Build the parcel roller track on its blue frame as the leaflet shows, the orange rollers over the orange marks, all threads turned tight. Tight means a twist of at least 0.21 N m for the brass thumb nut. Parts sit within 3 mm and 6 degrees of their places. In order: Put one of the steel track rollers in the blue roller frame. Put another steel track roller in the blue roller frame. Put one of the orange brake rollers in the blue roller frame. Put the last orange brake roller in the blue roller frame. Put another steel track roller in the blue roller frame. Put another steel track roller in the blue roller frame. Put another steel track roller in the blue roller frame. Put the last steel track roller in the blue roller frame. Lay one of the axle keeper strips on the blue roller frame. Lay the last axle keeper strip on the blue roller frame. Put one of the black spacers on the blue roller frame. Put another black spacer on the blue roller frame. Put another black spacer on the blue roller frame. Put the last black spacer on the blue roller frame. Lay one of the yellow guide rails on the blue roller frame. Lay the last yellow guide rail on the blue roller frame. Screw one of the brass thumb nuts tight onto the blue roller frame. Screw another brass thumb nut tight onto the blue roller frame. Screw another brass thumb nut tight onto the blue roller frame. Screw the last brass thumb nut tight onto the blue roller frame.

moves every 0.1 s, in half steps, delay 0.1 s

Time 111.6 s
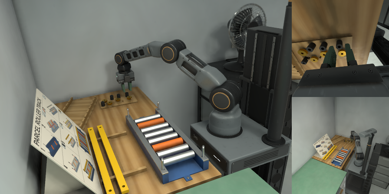C525 R458638585500600500594500534028e523573534

R497516500
R494530500
R496532498
R499524499
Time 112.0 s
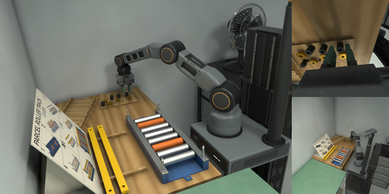C525 R457643585500600500594500534028e523574535

R500514500
hold
hold
hold
R500498500500498500472
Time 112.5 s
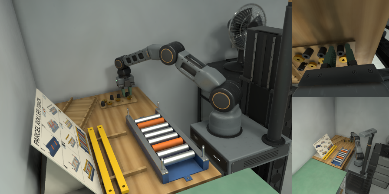C525 R457645585500600500594500534028e522575535

hold
hold
hold
hold
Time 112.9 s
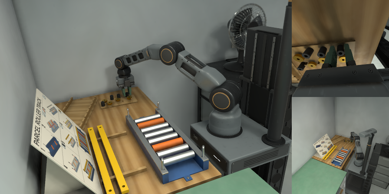C525 R457645585500600500594500535020e522575535

hold
R502486496
R503458489
R507432469
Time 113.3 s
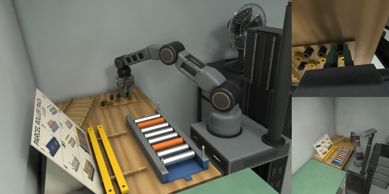C525 R457644585500600500594500535019e522575535

R514424440
R522430413
R526444396
R527458389
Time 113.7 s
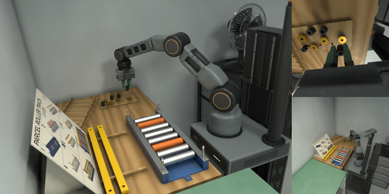C525 R460629572499600500594501535019e528561526

R529468385
R529476382
R529482379
R527486381
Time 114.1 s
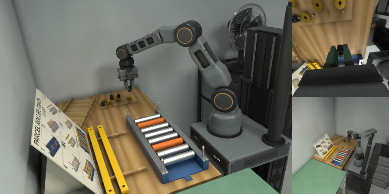C525 R466622548499600500594501535019e539548512

R529488379
R530492381
R529494379
R529496379
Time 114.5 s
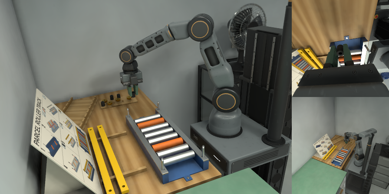C525 R473619522499600500594501535019e550542501

R529498379
R529500379
R529500379
R529500379
